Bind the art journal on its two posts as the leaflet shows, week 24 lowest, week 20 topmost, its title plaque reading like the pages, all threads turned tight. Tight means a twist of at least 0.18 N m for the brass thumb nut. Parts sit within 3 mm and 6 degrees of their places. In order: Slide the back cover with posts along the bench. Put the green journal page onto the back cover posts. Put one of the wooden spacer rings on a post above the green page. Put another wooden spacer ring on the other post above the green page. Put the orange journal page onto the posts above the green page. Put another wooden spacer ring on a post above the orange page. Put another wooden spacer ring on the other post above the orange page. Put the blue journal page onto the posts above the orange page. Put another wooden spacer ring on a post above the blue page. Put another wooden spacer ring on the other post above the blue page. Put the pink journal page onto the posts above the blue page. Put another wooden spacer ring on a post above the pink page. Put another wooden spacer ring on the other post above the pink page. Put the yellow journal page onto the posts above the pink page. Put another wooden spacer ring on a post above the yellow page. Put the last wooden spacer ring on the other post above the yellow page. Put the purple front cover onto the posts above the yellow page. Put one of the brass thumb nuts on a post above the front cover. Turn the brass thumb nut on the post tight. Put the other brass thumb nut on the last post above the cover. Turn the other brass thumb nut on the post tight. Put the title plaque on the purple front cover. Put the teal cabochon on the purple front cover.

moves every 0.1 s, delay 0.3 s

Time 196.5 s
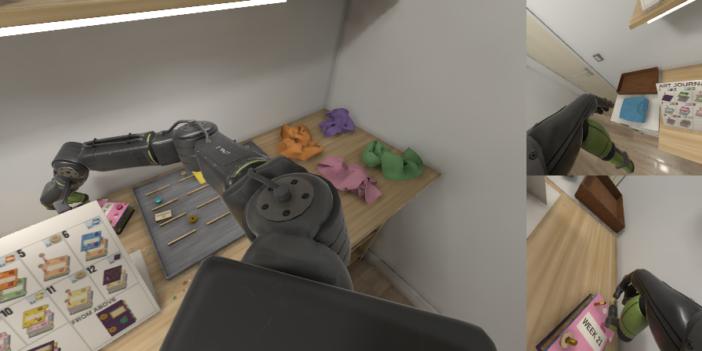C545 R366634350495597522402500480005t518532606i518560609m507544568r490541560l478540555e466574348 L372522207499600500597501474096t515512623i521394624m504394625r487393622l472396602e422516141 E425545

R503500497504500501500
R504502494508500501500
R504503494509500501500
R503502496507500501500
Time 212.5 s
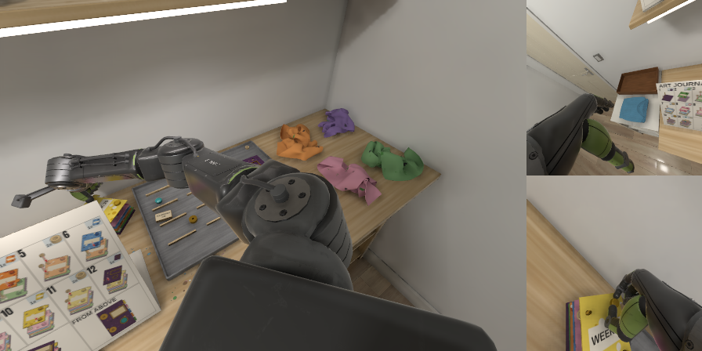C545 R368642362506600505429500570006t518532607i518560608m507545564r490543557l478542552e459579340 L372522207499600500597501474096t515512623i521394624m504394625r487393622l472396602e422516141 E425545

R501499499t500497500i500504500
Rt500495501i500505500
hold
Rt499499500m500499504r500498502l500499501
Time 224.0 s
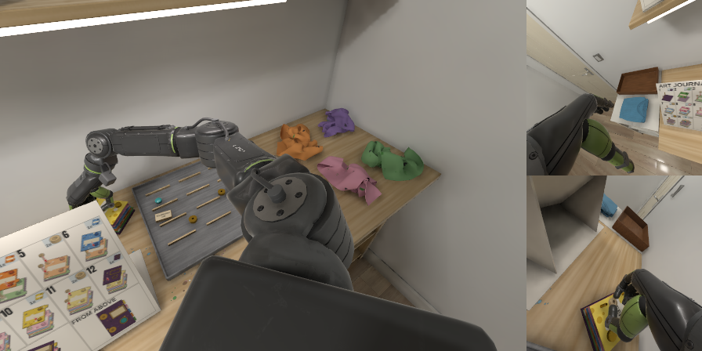C545 R383634348501600500415500448005t518533606i518560608m506544567r490541560l478540555e475576352 L371522207499600500597501474096t515512623i521394624m504394625r487393622l472396602e422516141 E425545

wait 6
R503501498498501506500e509501504
R506502497496501510500
R507502497496500510500t499501500i501496498r500501499
R505501497497500509500
R503501498498500505500
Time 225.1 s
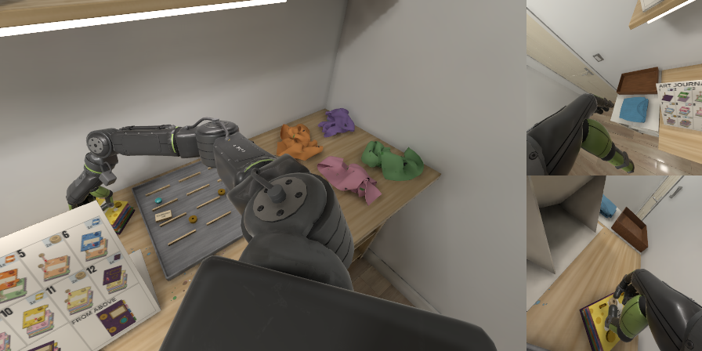C545 R383635348495600498415495448005t518533606i518560608m506544567r490541560l478540555e480577354 L371522207500600500597500474096t515512623i521394624m504394625r487393622l472396602e422516141 E425545

R501502499
R500502498
R500502498
R501502499t500503499i500497499
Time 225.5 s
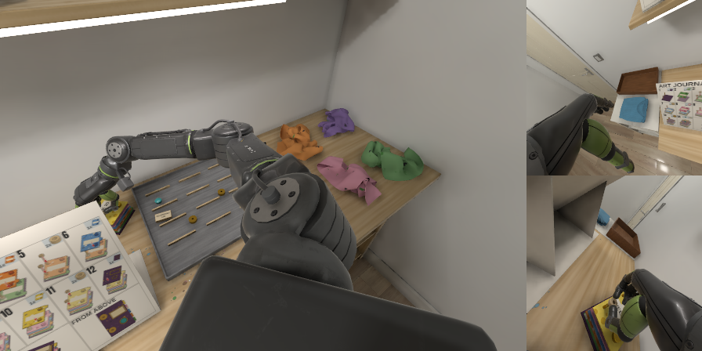C545 R384636347485599494416484449005t517532607i519560608m506544567r490542560l478540555e483579355 L371522207499600500597501474096t515512623i521394624m504394625r487393622l472396602e421516141 E425545

hold
R501500499t500503498
hold
hold
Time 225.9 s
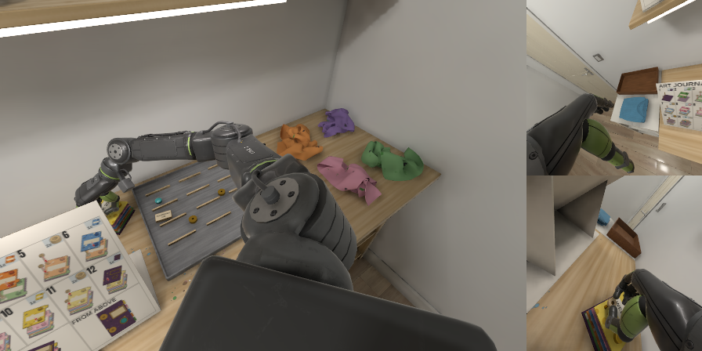C545 R384637347486599494416485449005t517532607i519559608m506544567r490542560l478540555e483579354 L371522207500600500597500474096t515512623i521394624m504394625r487393622l472396602e422516141 E425545

hold
hold
R501496500
R501494500
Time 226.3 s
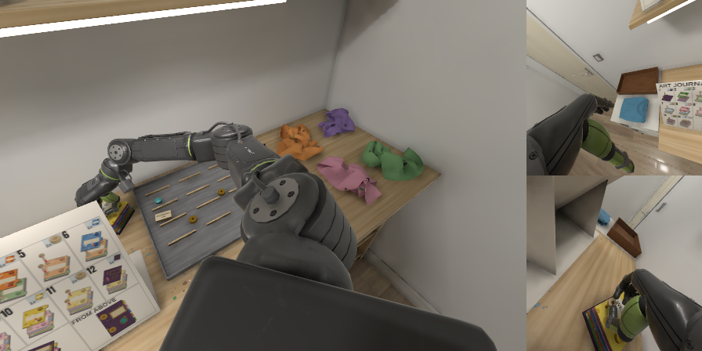C545 R384638347486599494416485449004t517532607i518559608m506544567r490542560l478540555e483579354 L371522207499600500597501474096t515512623i521394624m504394625r487393622l472396602e422516141 E425545

R500493500
R498494501
R497495502
R498495501
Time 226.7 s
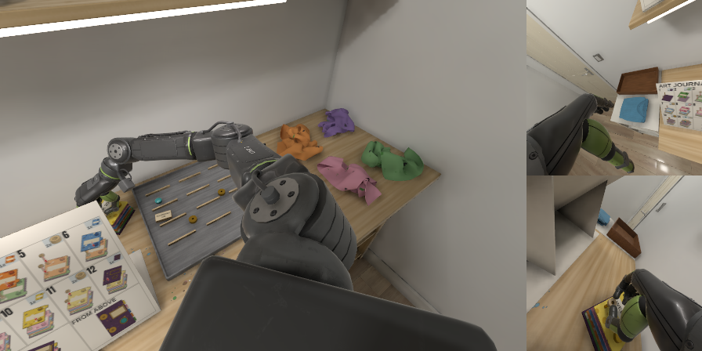C545 R384636347486599494416485449004t517532607i518559608m506544567r490542560l478540555e483579355 L371522207499600500597501474096t515512623i521394624m504394625r487393622l472396602e422516141 E425545

R498495501
R499496500
R500497500
hold
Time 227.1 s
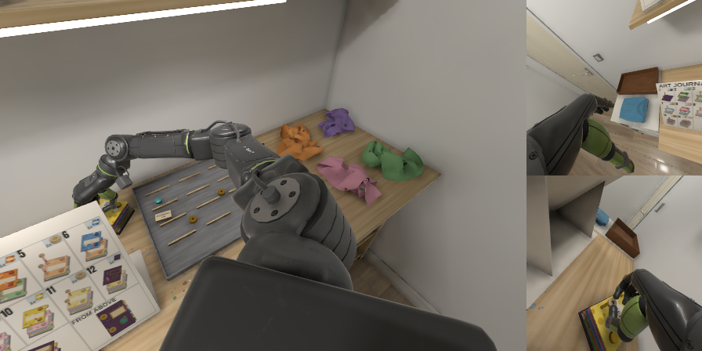C545 R383635348486599494416485449004t517532607i518559608m506544567r490542560l478540555e482578354 L371522207499600500597501474096t515512623i521394624m504394625r487393622l472396602e422516141 E425545

hold
hold
hold
hold
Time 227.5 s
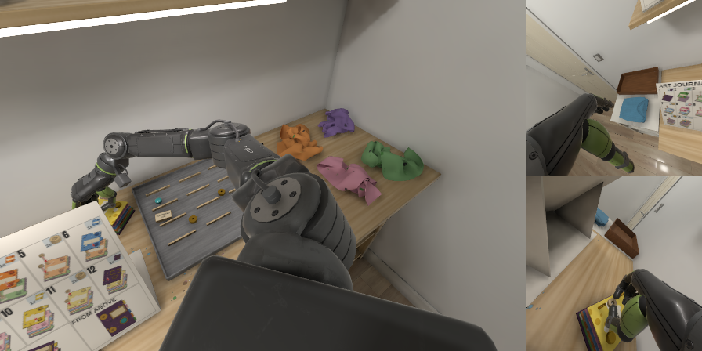C545 R382634348486599494416485449004t517532607i518559608m506544567r490542560l478540555e482578354 L371522207499600500597501474096t515512623i521394624m504394625r487393622l472396602e422516141 E425545

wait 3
R502500497502500495500
R503501495504500490500
R502500494504500490500
R502500496503500492500
R502501498502500496500
R502502499
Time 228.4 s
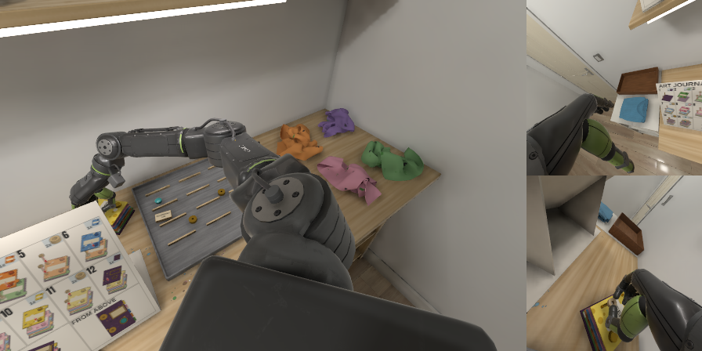C545 R383635347496600498415496448004t517533607i518559608m506544567r490542560l478540555e478576353 L371522207499600500597501474096t515512623i521394624m504394625r487393622l472396602e422516141 E425545

R501502499
R501502499
hold
R501501499
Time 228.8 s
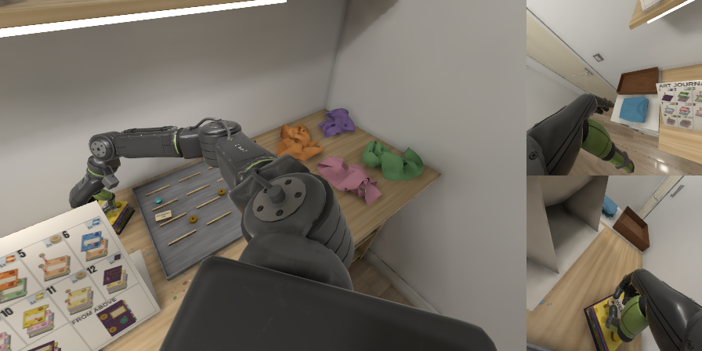C545 R384636347500600500415500448004t517532607i518559608m506544567r490542560l478540555e477576353 L371522207499600500597501474096t515512623i521394624m504394625r487393622l472396602e422516141 E425545

hold
hold
hold
hold
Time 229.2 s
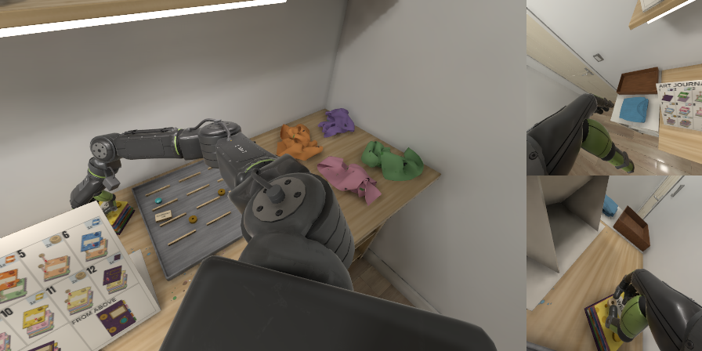C545 R384637347500600500415500448004t517532607i518559608m506544567r490542560l478540555e477577353 L371522207499600500597501474096t515512623i521394624m504394625r487393622l472396602e422516141 E425545

hold
R501504499t501502498
R501509499
R500510499
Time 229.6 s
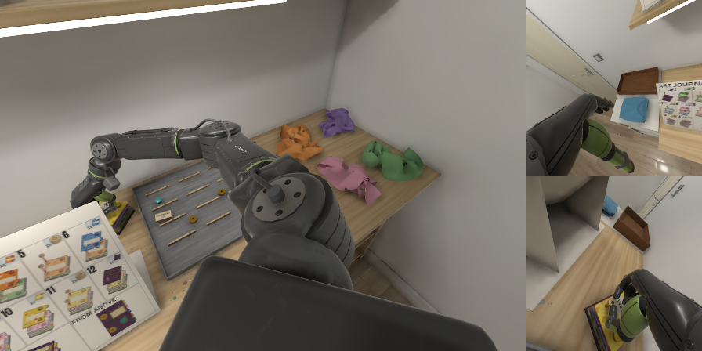C545 R384637347500600500415500448004t517533607i518559608m506544567r490542560l478540555e477577353 L371522207499600500597501474096t515512623i521394624m504394625r487393622l472396602e422516141 E425545

R500506499
R501503499
R501503499t500502499i500497499
Rt500501500i500499500
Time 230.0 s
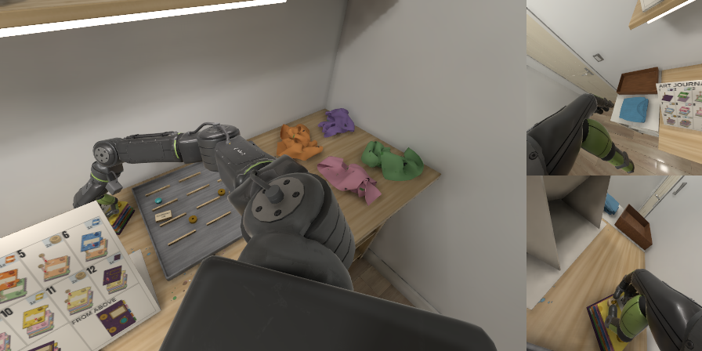C545 R384641347500600500415500448004t518533607i518559608m506544567r490542560l478540555e476579352 L371522207499600500597501474096t515512623i521394624m504394625r487393622l472396602e422516141 E425545

Rt500499500i500501500
Rt500497500i500504500
Rt500495501
Rt500496500
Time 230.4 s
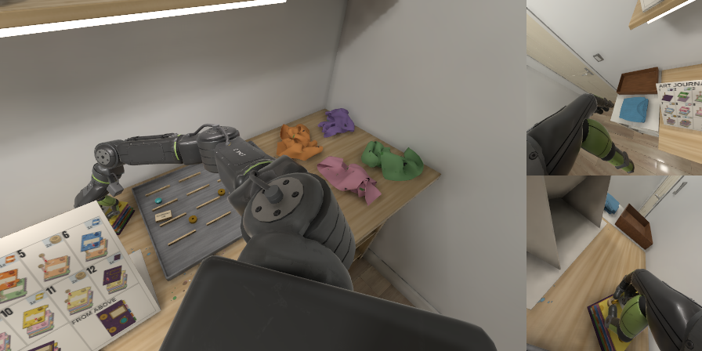C545 R384642347500600500414499448005t518532607i518559608m506544567r490542560l478540555e476579352 L371522207499600500597501474096t515512623i521394624m504394625r487393622l472396602e422516141 E425545

Rt500499500i500502500m500499503r500500502l500500502
Rt500501499m500499505r500500503
Rm500500505
Rm500500504r500500502l500500502
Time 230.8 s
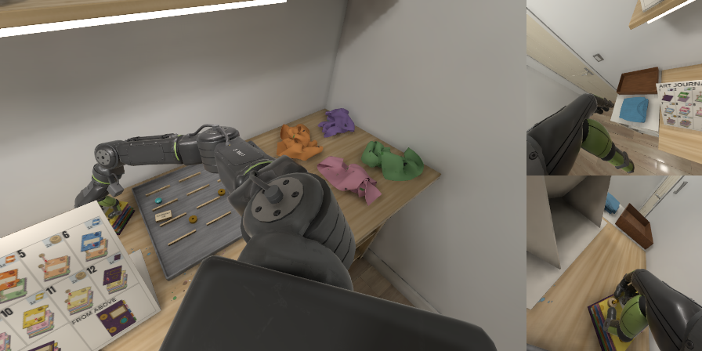C545 R384642346500600500415500448011t518528607i518563608m506544568r490542560l478540555e476579351 L371522207500600500597500474096t515512623i521394624m504394625r487393622l472396602e422516141 E425545

Ri499500500r500500502
Rm500500502l500500502
Rr500500502
R501496500r500499501
R501486500r500499501l501499501
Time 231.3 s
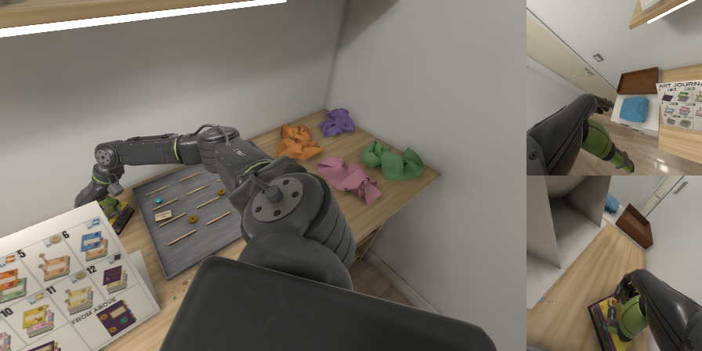C545 R384642347500600500415500448010t518529606i517564608m506543573r490542564l478540558e476579352 L371522207499600500597501474096t515512623i521394624m504394625r487393622l472396602e422516141 E425545

R503475501501501500500r500499501
R509472508501506500500
R518475516501512499500e523483514
R530484528501520499500e535482517
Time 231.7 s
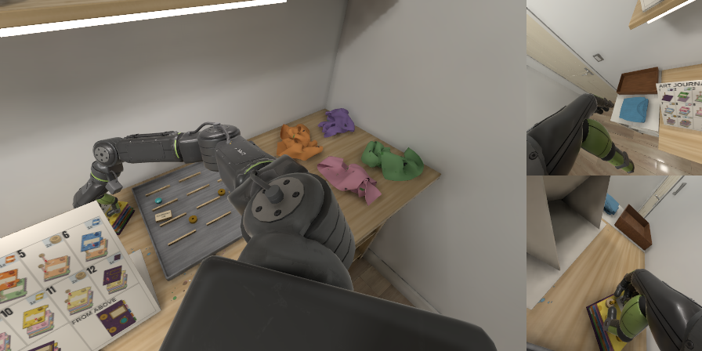C545 R384637347500600500414500449010t518529606i517565608m506543574r490541565l479539559e478577353 L371522207500600500597500474096t515512623i521394624m504394625r487393622l472396602e422516141 E425545

R539492538502527500500e545483517
R545500544502530500500e547483514
R546502545502532501500e546485509
R546502546503533501500e541484506
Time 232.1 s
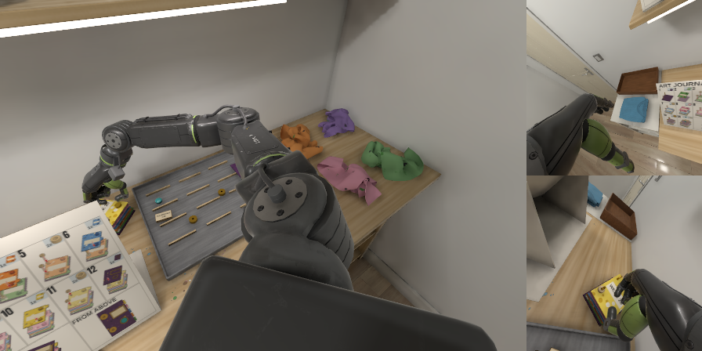C545 R395630359501600503403502474010t518529606i517565608m506543574r490540566l479539559e493570360 L372522207500600500597501474096t515512623i521394624m504394625r487393622l472396602e422516141 E425545

R547502546503533501500e537485503
R547502546503533501500
R546501546504533501500
R546502546504533502500
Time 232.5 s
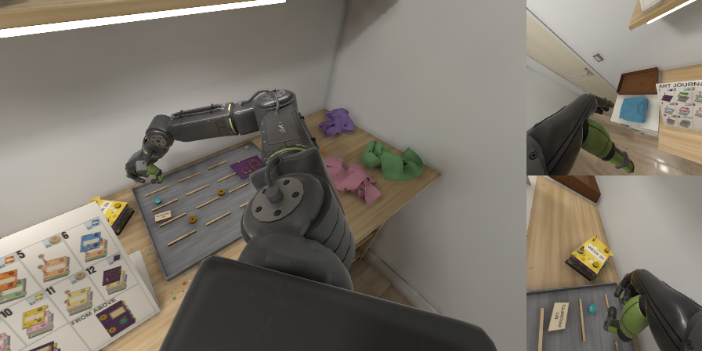C545 R415632379502600506402501522010t518529606i517565608m506543574r490540566l479539559e511562363 L371522207500600500597500474096t515512623i521394624m504394625r487393622l472396602e421516141 E425545

R547502547504533503500
R547502547504533503500
R546502546504533503500
R547502546504533503500
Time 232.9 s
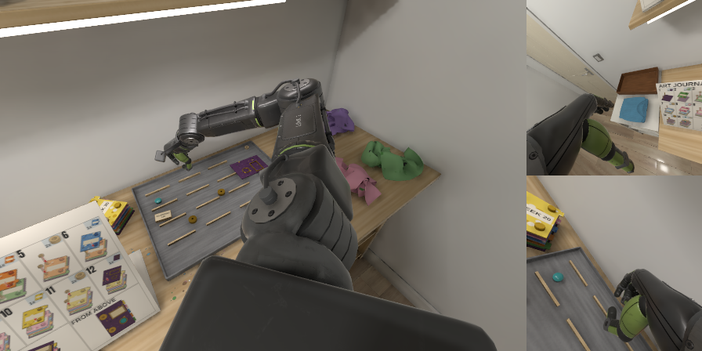C545 R435633400503599510424496565010t518529606i517565608m506543574r490540566l479539559e522557362 L371522207499600500597501474096t515512623i521394624m504394625r487393622l472396602e421516141 E425545

R547502547504533503500
R547502547504533504500
R545502546505532504500
R544502545505531504500
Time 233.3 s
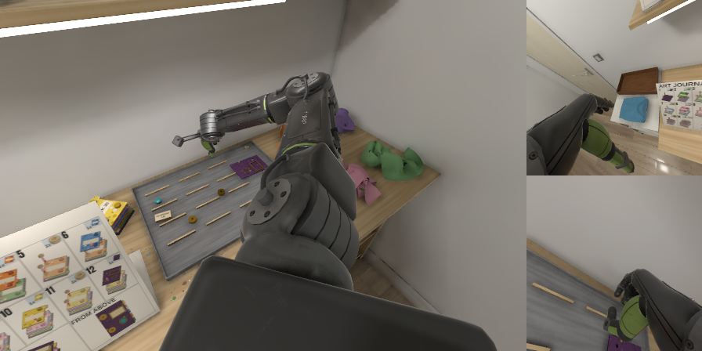C545 R455635421505599514464489593010t518529606i517565608m506543574r490540566l479539559e524555362 L371522207499600500597501474096t515512623i521394624m504394625r487393622l472396602e421516141 E425545

R542503542505529504500
R535504534504525503500
R527504526503519503500
R517503516502512502500
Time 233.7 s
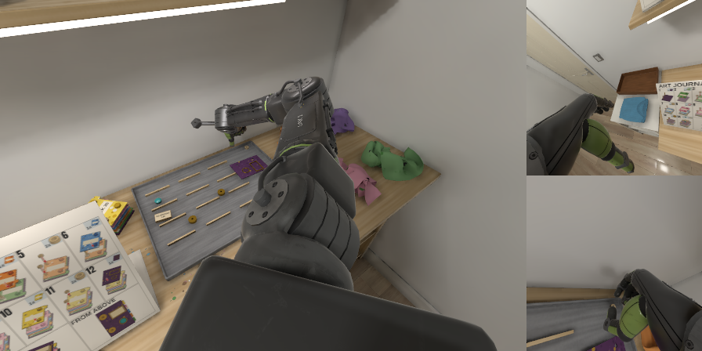C545 R474637442506598518510482598010t518529606i517565608m506543574r490540566l479539559e521559362 L371522207499600500597501474096t515512623i521394624m504394625r487393622l472396602e421516141 E425545

R510502508502507501500
R504500503
hold
R500498499500500500500
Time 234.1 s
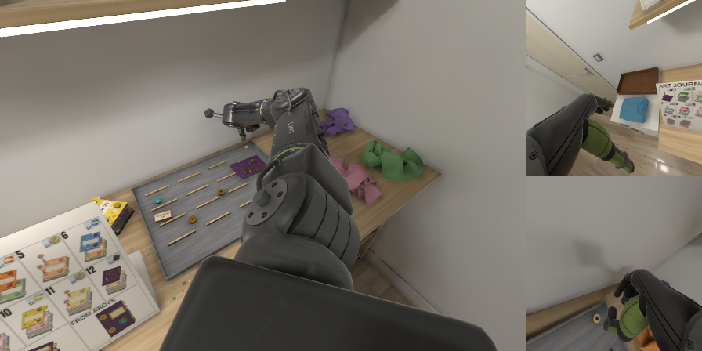C545 R482639450507598520531479593010t518529606i517565608m506543574r490540566l479539559e516564362 L371522207499600500597501474096t515512623i521394624m504394625r487393622l472396602e421516141 E425545

hold
hold
hold
hold
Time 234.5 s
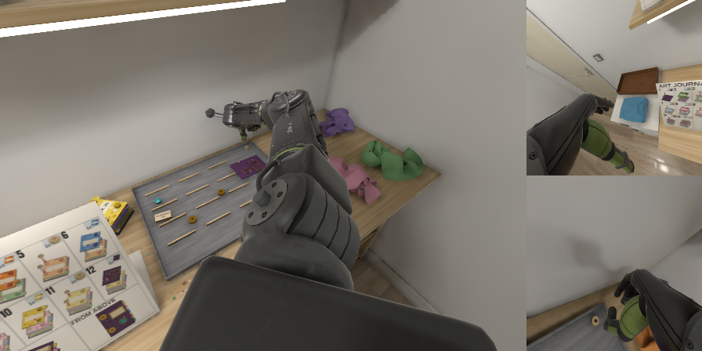C545 R482639450507598520531479593010t518529606i517565608m506543574r490540566l479539559e515564362 L371522207499600500597501474096t515512623i521394624m504394625r487393622l472396602e421516141 E425545

hold
hold
hold
R500498498
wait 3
Rt503502501i500503501m500500501
Rt523513502i498519508m499502517r500499507l500500501
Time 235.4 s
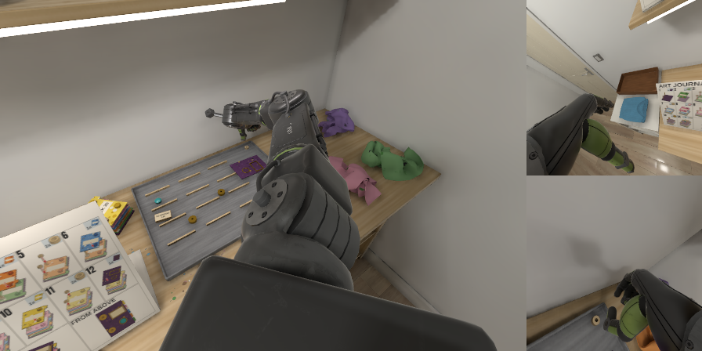C545 R482639450507598520531479593010t518529606i517565608m506543574r490540566l479539559e515564362 L371522207499600500597501474096t515512623i521394624m504394625r487393622l472396602e421516141 E425545

Rt541531496i498547507m498526544r498507532l500499513
Rt544547483i506564495m497578545r494547553l492521540
Rt525555470i507557482m499606510r491592534l482563538
Rt499549469i508530485r492592504l481579514
Rt486537474i506510492r499558483l485561490
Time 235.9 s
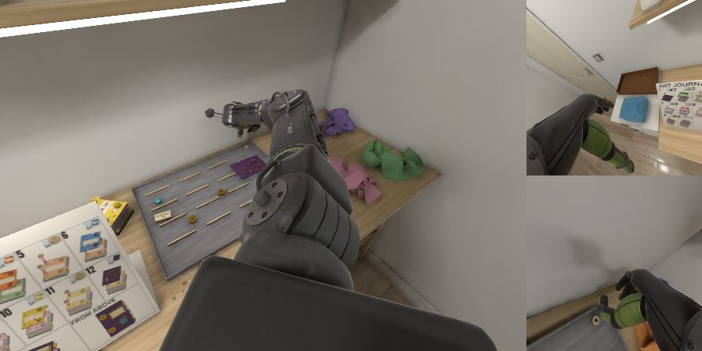C545 R482639450507598520531479593019t557555605i516609617m504568619r489547599l479539576e515564362 L371522207499600500597501474096t515512623i521394624m504394625r487393622l472396602e421516141 E425545

Rt491526477i503498502m501508493l495524487
Rt493507492i496477518m500479514r502495503
Rt498482505i491445527m499431519r502455517l502481511
Rt491465508i493419520m501400488r505413497l512440507
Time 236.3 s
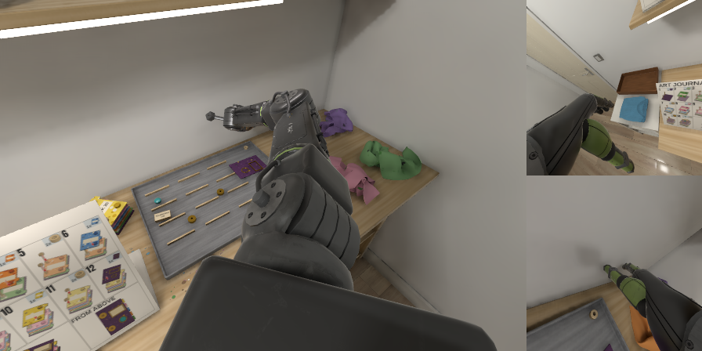C544 R482639450507598521530478593030t555600581i525639602m504651604r482639604l459617591e515564364 L371522207499600500597501474096t515512623i521394624m504394625r487393622l472396602e420516143 E425545

Rt478454503i498431506m502418459r507414460l518426482
Rt474461495i500460497m503460456r506448446l515444461
Rt480474496m501491477l510478465
Rt490489497i500496499m500498493l504497484
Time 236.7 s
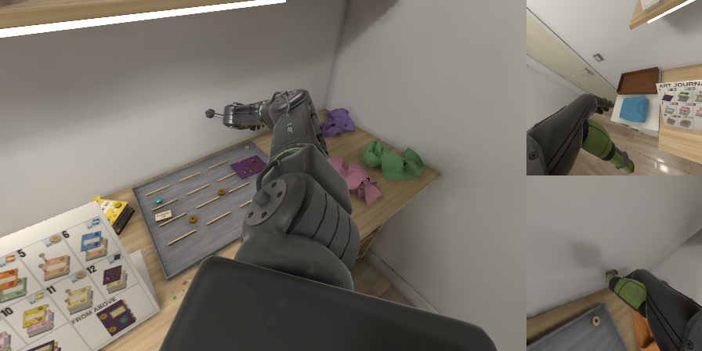C545 R482639450506598520531479593000t543572587i517563628m505552601r488554604l468560599e516565362 L371522207500600500597500474096t515512623i521394624m504394625r487393622l472396602e421516141 E425545

Rt496496498m500500494l501499494
R500500499t498498499i500498500l500500496
R500504499t498498499i500498499l500501496
R500507499t499499499l500501498
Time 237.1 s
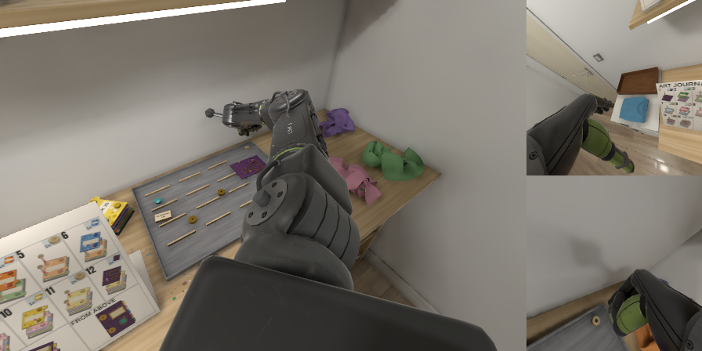C545 R482638450507598520531479593000t523546582i517550625m506543577r490541566l478538563e515564363 L371522207499600500597501474096t515512623i521394624m504394625r487393622l472396602e421516141 E425545

R500509498t499500499
R499510498
R499511497e491506500
R500511497
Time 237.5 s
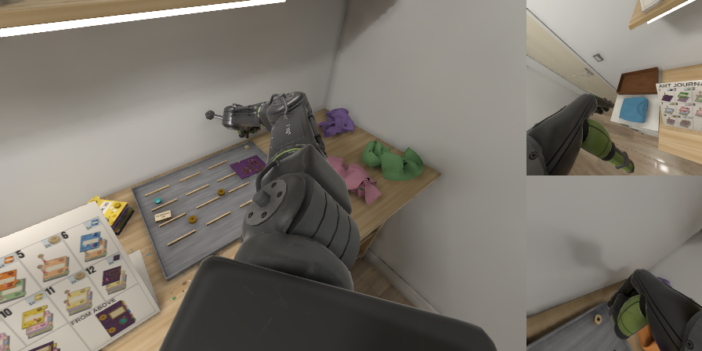C545 R482642450507598520531479593000t522544581i518546624m506544574r490541566l478539560e514566362 L371522207500600500597500474096t515512623i521394624m504394625r487393622l472396602e421516141 E425545

R500510498
R500508498
R500505499
hold
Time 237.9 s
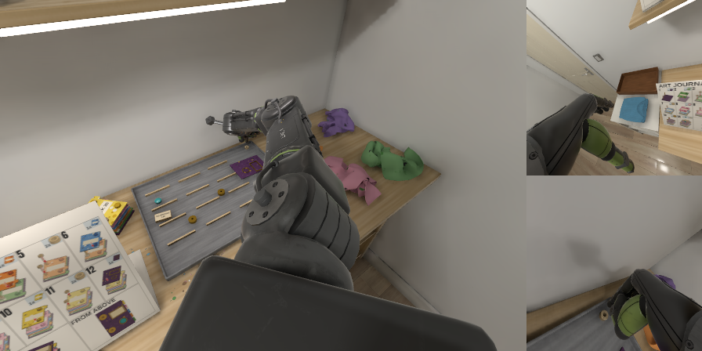C545 R481647450507598520531479593000t521544581i518546624m506544574r490541566l478539560e511569362 L371522207499600500597501474096t515512623i521394624m504394625r487393622l472396602e421516141 E425545

hold
R501498497
R500498495
R499498494
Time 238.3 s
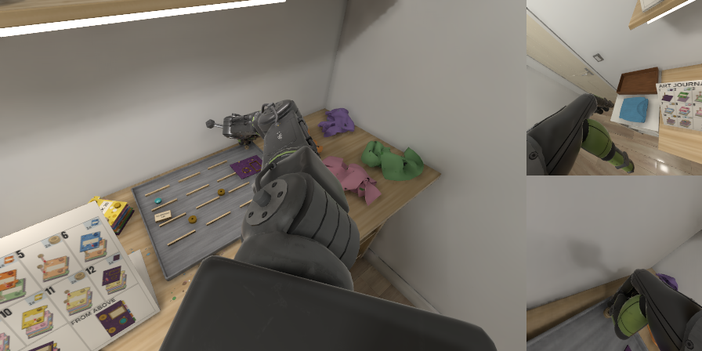C545 R481649450507598520531479593000t521544581i518546624m506544574r490541566l478539560e510570362 L371522207499600500597501474096t515512623i521394624m504394625r487393622l472396602e421516141 E425545

R499499493
R499499492
R499498491
R499498491
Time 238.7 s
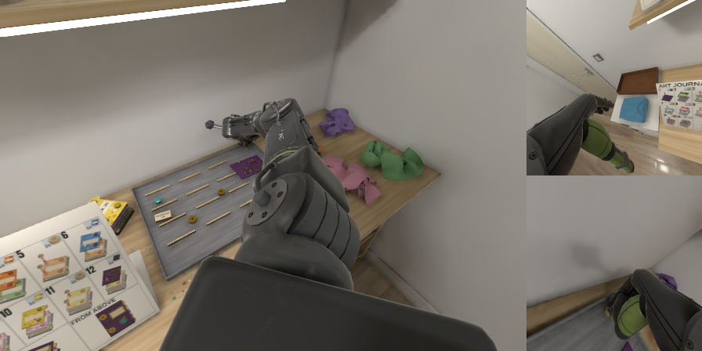C545 R480649448507598520531479593000t521544581i518546624m506544574r490541566l478539560e512569362 L371522207499600500597501474096t515512623i521394624m504394625r487393622l472396602e421516141 E425545

R499499492
R499499492
R498499492
R499499492
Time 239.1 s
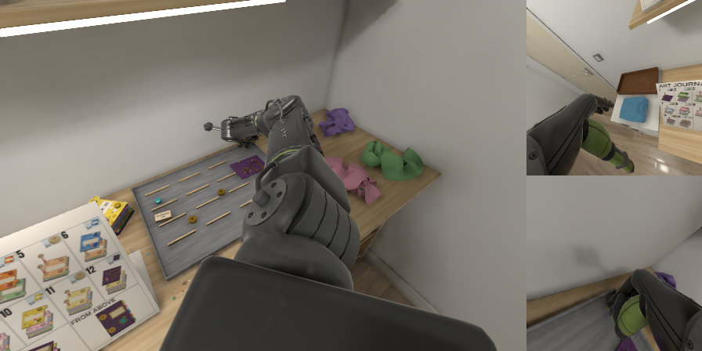C545 R480649445507598520531479593000t521544581i518546624m506544574r490541566l478539560e514567362 L371522207499600500597501474096t515512623i521394624m504394625r487393622l472396602e421516141 E425545

R500499494
R500496496
R500491498
R500487498
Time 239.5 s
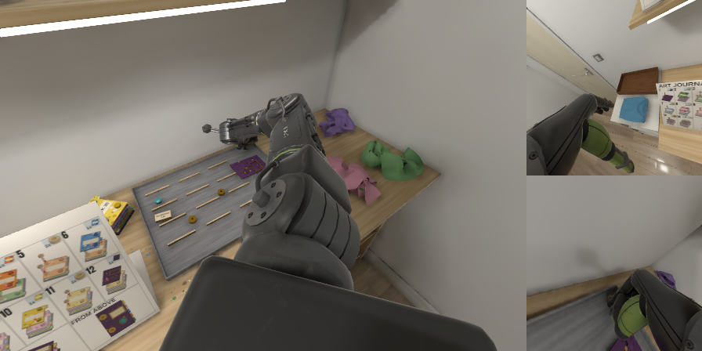C545 R479649442507598520531479593000t521544581i518546624m506544574r490541566l478539560e515566362 L371522207499600500597501474096t515512623i521394624m504394625r487393622l472396602e421516141 E425545

R501484499
R500483499
R501483499
R501485499
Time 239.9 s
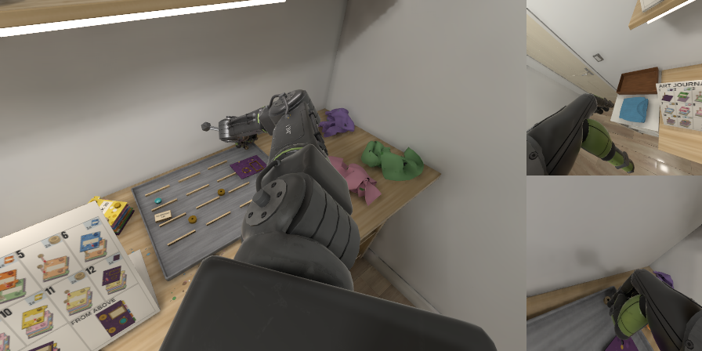C545 R479645441507598520531479593000t521544581i518546624m506544574r490541566l478539560e517564362 L371522207499600500597501474096t515512623i521394624m504394625r487393622l472396602e421516141 E425545

R501489499
R500493499
R500496499
hold
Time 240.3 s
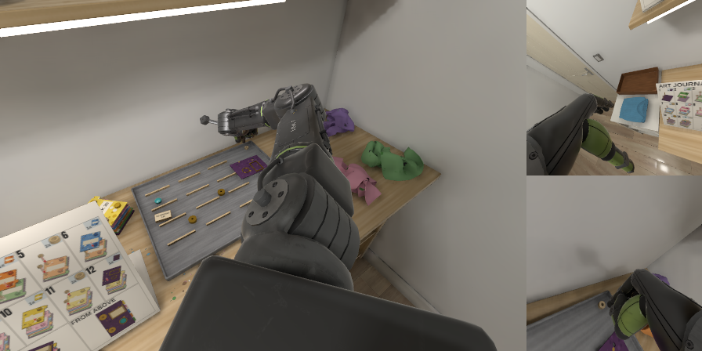C545 R479639442507598520531479593000t521544581i518546624m506544574r490541566l478539560e519561362 L371522207499600500597501474096t515512623i521394624m504394625r487393622l472396602e421516141 E425545

hold
Rt499501502i499505502
Rt499499517i499513503
Rt497481538i497534505
Rt494458541i498552500l501500500
Rt495447525i499543498
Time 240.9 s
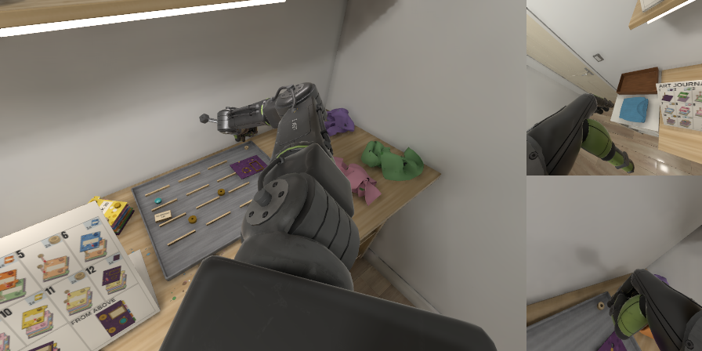C545 R479639442507598520531479593000t521544582i517548624m506544574r490541566l478539560e519561362 L371522207499600500597501474096t515512623i521394624m504394625r487393622l472396602e421516141 E425545

Rt497460507
Rt499481499i500513497
Rt500494499i500510497
Rt500498499
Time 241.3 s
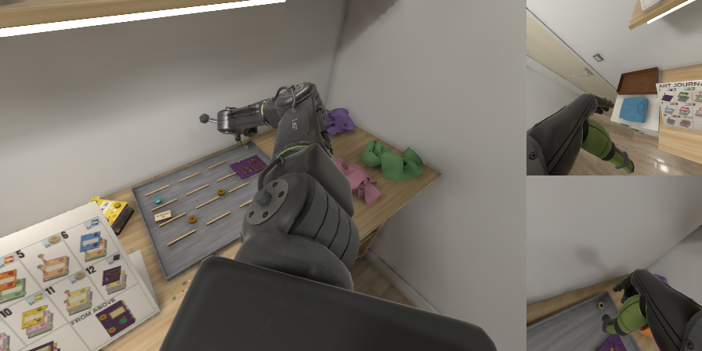C545 R479639442507598520531479593054t515501625i515595627m506544574r490541566l478539560e519561362 L371522207499600500597501474096t515512623i521394624m504394625r487393622l472396602e421516141 E425545

hold
hold
hold
hold
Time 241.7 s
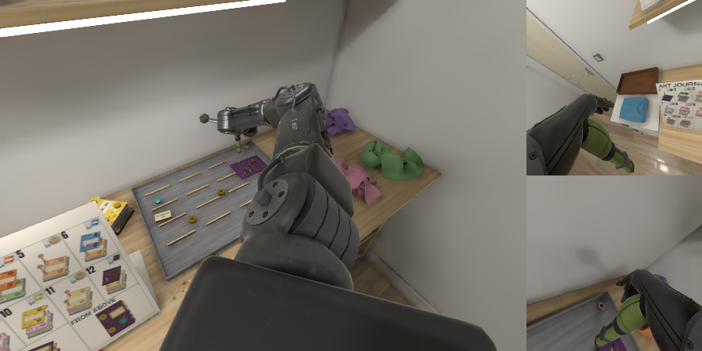C545 R479639442507598520531479593069t515489623i515603625m506544574r490541566l478539560e519561362 L371522207499600500597501474096t515512623i521394624m504394625r487393622l472396602e421516141 E425545

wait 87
Rt502501501i500503499m500499501
Rt526517503i502509496m500500512r500499504
Rt553547493i506526486m498520541r499502525l500499509
Rt558576474i509532479m497571548r495537552l494516537
Rt528589456i509530478m499603519r492590538l484556541
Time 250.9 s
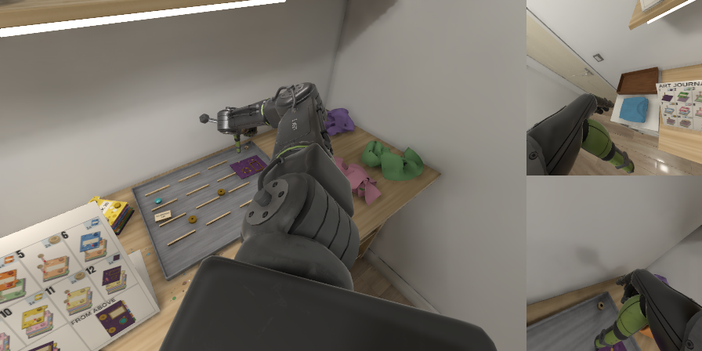C545 R479639442507598520531479593071t516488623i515605624m506544575r490540566l478539560e519561362 L371522207499600500597501474096t515512623i521394624m504394625r487393622l472396602e421516141 E425545

Rt490576457i506517485m500586491r494597509l479579518
Rr497566484l485565494
Rt486516491i500501499m501509492l494533483
Rt494498504i495485512m500486509r500499500l499510492
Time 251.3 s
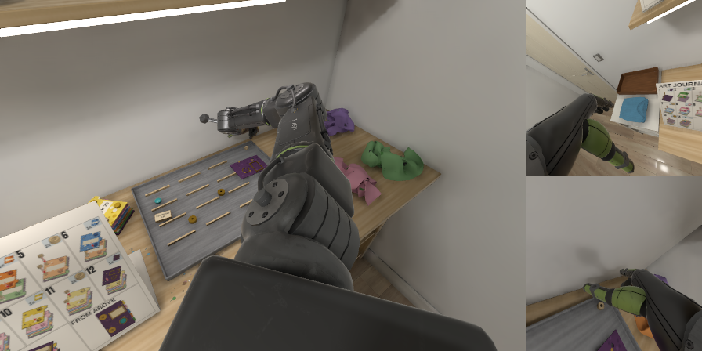C545 R479639442507598520531479593043t579573593i525636605m503626622r484598622l469569604e519561362 L371522207499600500597501474096t515512623i521394624m504394625r487393622l472396602e421516141 E425545

Rt495482511i491454524m500440518r501468515l501488508
Rt486469512i492425521m501405490r505420505l510447513
Rt475458505i496429508m502416457r507409466l518422488
Rt471459495i500457498m498455451r506437448l515437462
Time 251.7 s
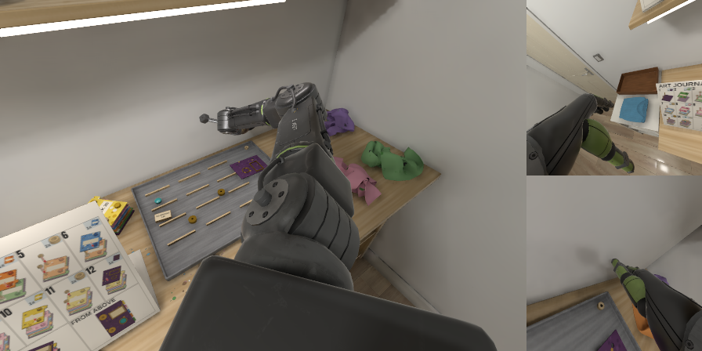C545 R479639442507598520531479593020t558600579i523629611m504639614r483636606l458620588e519561362 L371522207499600500597501474096t515512623i521394624m504394625r487393622l472396602e421516141 E425545

Rt478474494i500491498m499489472r503478461l512471462
Rt488485495i500496499m501498492l505496481
Rt493495497m501499497r500500495l501499494
R502499501t497498498l500500495
